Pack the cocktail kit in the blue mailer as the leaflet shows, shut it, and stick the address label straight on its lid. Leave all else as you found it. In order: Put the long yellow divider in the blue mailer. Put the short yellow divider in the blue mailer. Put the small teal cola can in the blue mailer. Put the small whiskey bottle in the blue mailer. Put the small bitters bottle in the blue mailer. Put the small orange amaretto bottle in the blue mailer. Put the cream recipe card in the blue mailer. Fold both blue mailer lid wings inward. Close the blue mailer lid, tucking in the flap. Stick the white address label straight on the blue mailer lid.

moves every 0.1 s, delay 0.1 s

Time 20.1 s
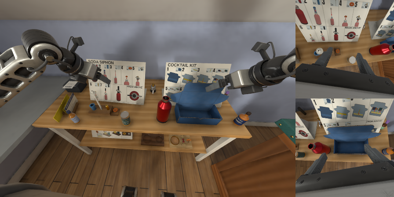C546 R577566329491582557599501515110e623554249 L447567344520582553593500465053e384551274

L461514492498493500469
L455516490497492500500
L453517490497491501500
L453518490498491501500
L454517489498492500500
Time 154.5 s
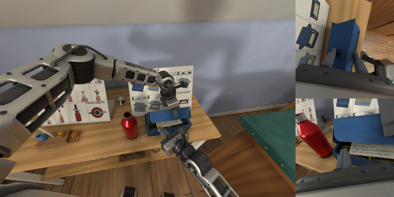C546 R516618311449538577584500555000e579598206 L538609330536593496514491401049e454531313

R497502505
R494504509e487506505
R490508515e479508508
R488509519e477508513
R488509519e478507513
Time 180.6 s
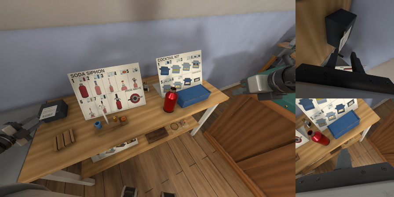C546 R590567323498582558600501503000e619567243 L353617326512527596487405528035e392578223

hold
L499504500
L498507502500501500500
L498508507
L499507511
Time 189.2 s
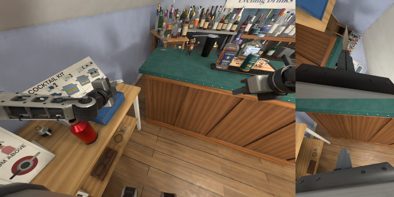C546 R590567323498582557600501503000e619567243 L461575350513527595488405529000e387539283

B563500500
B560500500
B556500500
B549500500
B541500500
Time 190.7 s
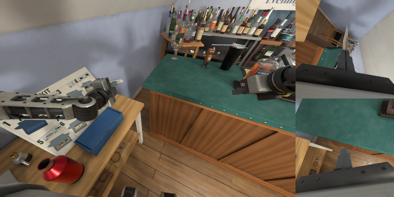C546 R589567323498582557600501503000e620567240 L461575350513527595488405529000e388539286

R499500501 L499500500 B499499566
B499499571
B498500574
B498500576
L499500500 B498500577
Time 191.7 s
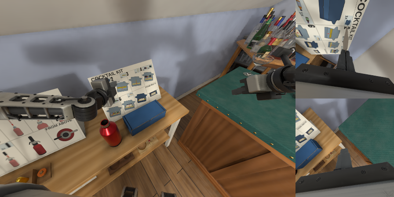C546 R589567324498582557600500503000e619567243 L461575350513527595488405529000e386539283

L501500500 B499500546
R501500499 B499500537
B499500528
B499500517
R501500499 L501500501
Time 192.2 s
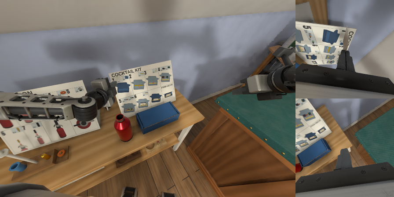C546 R589567323498582557600500503000e619567243 L461575350513527595488405529000e387539283

hold
L501500500
hold
hold
hold
L507499496
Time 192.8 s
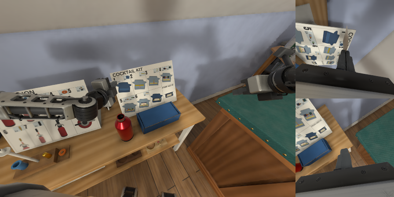C546 R590567323498582557600501503000e619567243 L461575350513527595488405529000e387539283

L516498490
L528497483
L539497477
L544499475e542515536
L545502476e549518534
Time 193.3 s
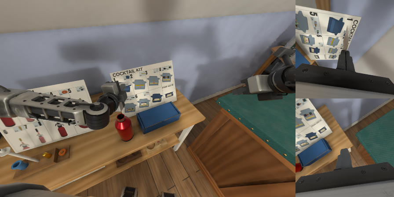C546 R590567323498582557600501503000e619567243 L481574339513527595488405529000e401545296

L545507481501500501500e553521529
L545513486502500501500e554523522
L545520491503500501500e554525514
L545526494503500501500e552525507
L542531496e547524501
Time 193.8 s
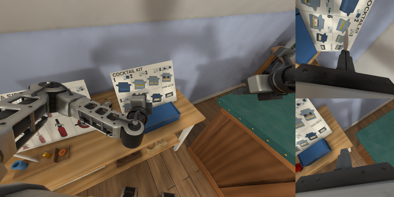C546 R590567323498582557600500503000e619567243 L503582333512524596489404525000e430558306

L539534496501500500500e541524496
L534537496501500500500e536523492
L530538496e531521490
L522530497
L514520498
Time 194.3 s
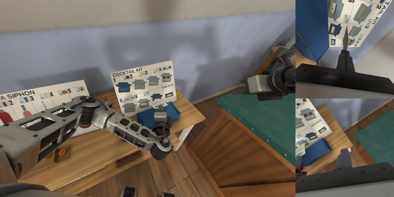C546 R590567323498582557600501503000e619567243 L521601331512522597489403523000e449570302

L506510500
hold
hold
hold
R493504502500496500500 L499503500
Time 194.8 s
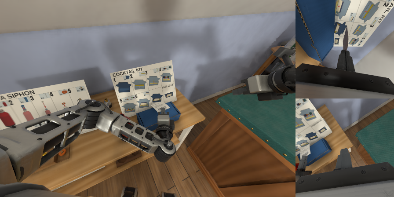C546 R590567323498582558600501503000e619567243 L522604331512522597489403524000e451571301

R484510505499491500500 L498508501
R472517508498485500500 L497515502
R461522511497480499500 L496520503
R456525513497476499500 L497522503500501500500
R455526513498475499500 L497520502
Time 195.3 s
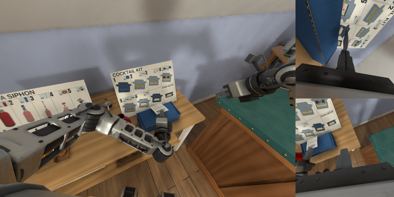C546 R573577328481584551594500534000e614571249 L521612332513522597490403524000e450574299

R454527512498475499500 L499515500
R454527512498475499500e477513523 L500512498e504502498
R455527512498475498500 L501510498
R456527511498475498500 L501508499
R456526511498476498500 L501506499
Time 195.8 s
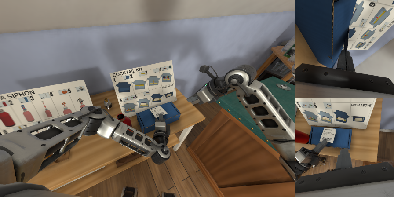C546 R545594336462587531564500577000e602576262 L521619331513522597490403524000e451576297

R456526512499476498500 L500504499
R457526512499475498500
R458526511499475497500
R459526511500476497500e464499524
R461524511500478498500
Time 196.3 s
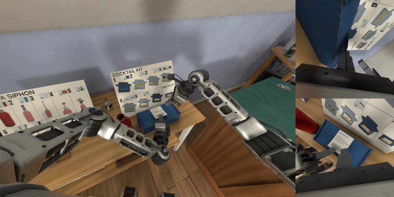C546 R522608342457590509522500598000e585576277 L521620331513522597490403524000e451577297

R471518508500483498500
R482511505500489499500
R492505502
hold
R500500500
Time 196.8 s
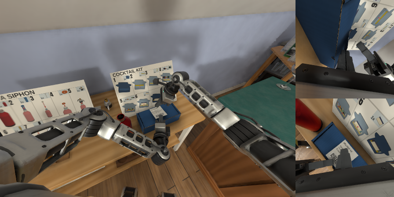C546 R515613344458590503508500600000e576575282 L521620331513522597490403524000e451577297

R500500500500500500500
hold
R500500500
R500503501 L501500500
R500507501 L502501499
R499512500 L503501498
R499516500 L502500498500499501500
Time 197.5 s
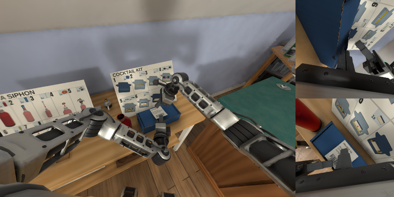C546 R514616344458591503508500600000e575575282 L522620331513522597490403524000e452577296

R499515500 L501500499
R499511500 L500500500500500500500
R500508500500500499500 L500500500
R500507500
R500507500
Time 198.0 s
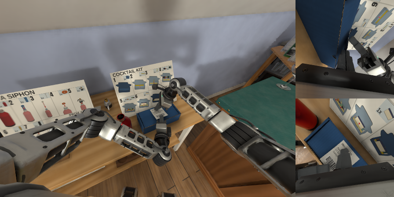C546 R514622344458591503507500600000e574577281 L522620331512522597490403524000e453577296

R500506500
R500504500
R500504500
R500505500
R500505500500500500500
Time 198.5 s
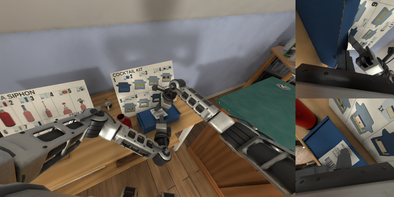C546 R514623345458591503507500600000e574577281 L522620331512522597490403524000e452577297

hold
hold
L500499500500500500514
L500498499
L500497498
L500498497499500500500
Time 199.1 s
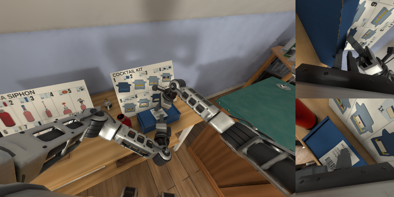C546 R514623345458591503507500600000e574577281 L522619331512522597490403523014e452577297

L500499497
L500499498
L500499497
L500500497
L500500498
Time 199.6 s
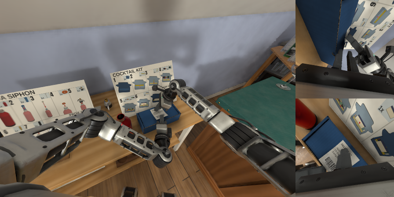C546 R514623345458591503507500600000e574577281 L522619329512523597490403524014e452577296

L500499497
L500499496
L500499494
L499497490
L498495485
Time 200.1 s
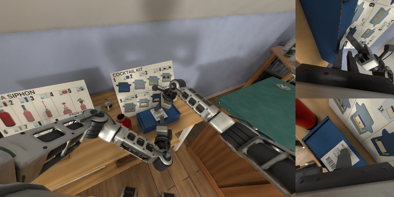C546 R514623345458591503507500600000e574577281 L522617325512523597490403524014e452578296

L496488479
L495482475e494508494
L496484479e492512490
L497489487e494511489
L499495494e497506494
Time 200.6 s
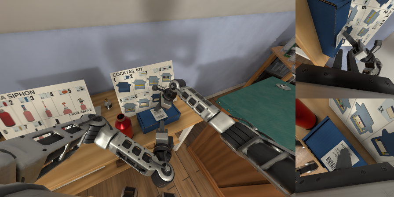C546 R514623345458591503507500600000e574577281 L520610314512523596490404524014e450582292

Le499503498
hold
L500500501
R500504500 L499499501500500499540
R500502500 L495496502500501500540e491502498
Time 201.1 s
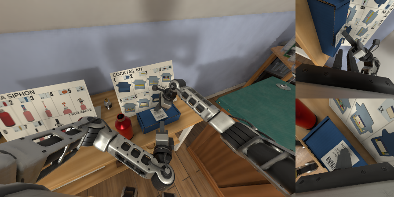C546 R514623345458591503507500600000e574577281 L520609313512523597490404524016e449583292

R501499499 L489492503500501500540e481504496
R502496495 L479486504500502500523e468504493
R504494491 L471479505500503500500e455503490
R505496488 L466474506500504500500e449500487
R505501487 L464472507501504500500e451490493
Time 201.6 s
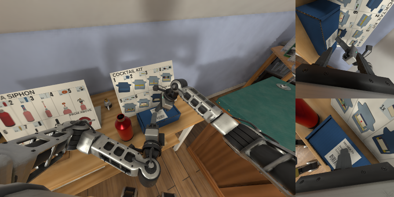C546 R516621340458591503508500600000e578578279 L505599316518524596491404525070e430584287

R504505491 L465473507501504500500e455480500
R502507496 L468476507501503500500e460477502
R501507499 L476483505500502500500
R500505500 L486489503500501500500
L493495502
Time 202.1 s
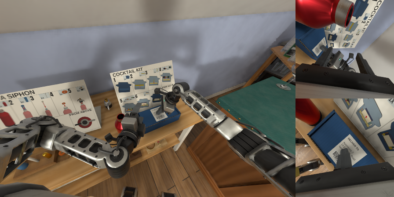C546 R517623339458591503507500600000e579580277 L492589319522523595492404525070e411575287

hold
R500501500
R501498499
R502495495
R504493491
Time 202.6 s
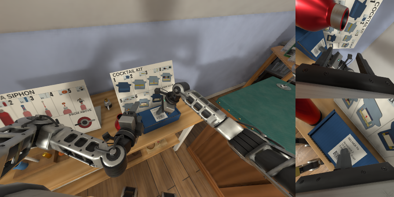C546 R517622337458591503507500600000e580580276 L492589319522523595492404525070e410574287

R506497488
R506501486
R503505490
R502507497
R501507499
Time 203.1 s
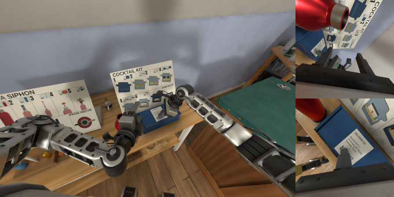C546 R520623332458591503507500600000e584581272 L492589319522523595492404525070e410574287

R500505500
hold
hold
R500500500e497503498
R500497500500501500540e498502499
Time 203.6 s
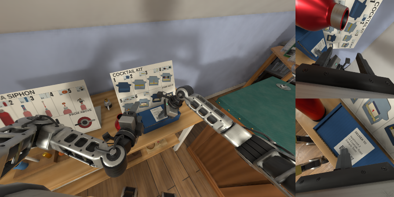C546 R520623332458591503507500600000e584582272 L492589319522523595492404525070e410574287

R499494500500505500500
R500493501500509499500
R500495501499514499500
R500499502499517499500
R500500502499518499500
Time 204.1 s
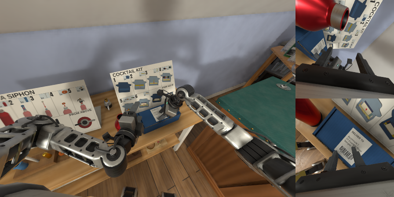C546 R520621333461591512531501595040e584583270 L492589319522523595492404525070e410574287

R500500501499518499500
R501500501499518499500
R501500501499518498500
R500500502499519498500
R500501502499519499500e492507495
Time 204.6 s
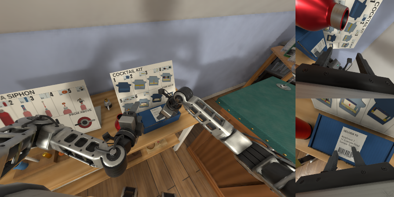C546 R520621334470593522562501578040e583585268 L492589319522523595492404525070e410574287

R501501501499518499500
R501500501499518498500
R501500501499518498500
R501501500499518499500
R501501500500517499500
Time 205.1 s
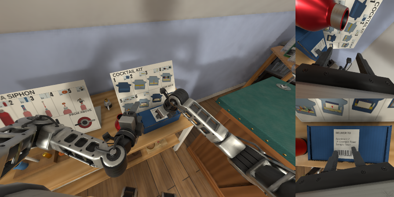C546 R520621334481594529585501552040e578588267 L492589319522523595492404525070e410574287

R501501501500515499500e499499503
R501505501499510499500
R501508501500505499500
R500507499500502500500
R500505499
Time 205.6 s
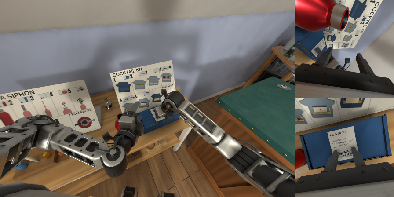C546 R521623334486594531592500540040e577589267 L492589319522523595492404525070e410574287

hold
hold
R500501500e503497502
R500498500e505494505
R499494503e503493508
R497492508e500492511
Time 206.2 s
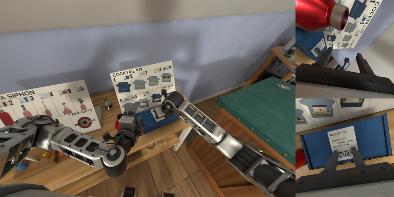C546 R521623334486594531592500540040e579587269 L492589319522523595492404525070e410574287

R494496513
R493500515
R495504510
R498506504
R500507501
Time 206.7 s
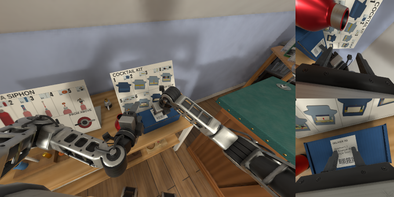C546 R518623340486594531591500540040e576585273 L492589319522523595492404525070e410574287

R500505501
hold
hold
R500501500
R500498501
R498495505
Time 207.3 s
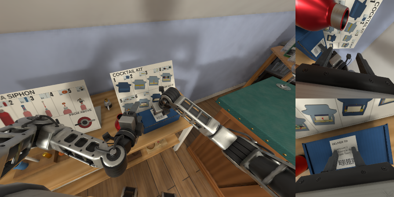C546 R518623340486594531592500540040e575584273 L492589319522523595492404525070e410574287

R496493509
R494496513
R493500515
R495504510
R498506505
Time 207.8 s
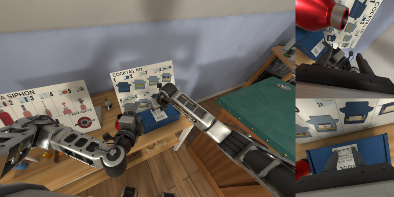C546 R515623347486594531592500540040e571582277 L492589319522523595492404525070e410574287

R500506502
R499505500
hold
R500505500
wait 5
L500501502
hold
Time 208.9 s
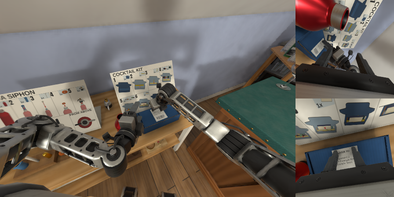C546 R515623347486594531592500540040e571582277 L492589319522523595492404525070e410574287

L500500501
hold
R500504500
R500500500
R500493500
R500482500
R501472499500500500530
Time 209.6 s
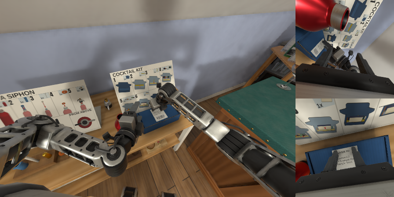C546 R515621347486594531592500540040e571581278 L492589319522523595492404525070e410574287

R510469497501501500500
R521469495503503501500
R531471491504504501500
R537471489504505501500e529500487
R540471489504505501500e529499485
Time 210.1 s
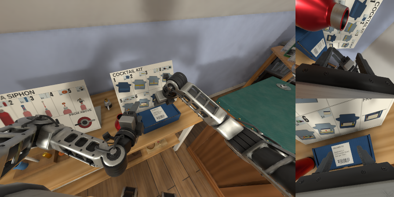C546 R528602343487592537594499535070e583579276 L492589319522523595492404525070e410574287

R541471489504505501500e536491487
R541472488504505501500e540484487
R541471489504505502500
R541470489504505502500
R541471488504505501500
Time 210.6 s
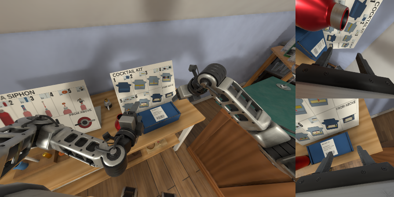C546 R548588337488588545596499527070e602573267 L492589319522523595492404525070e410574287

R541471488505505501500
R541472489505505501500
R539472489504505501500
R536474490504504501500
R528480492503503501500
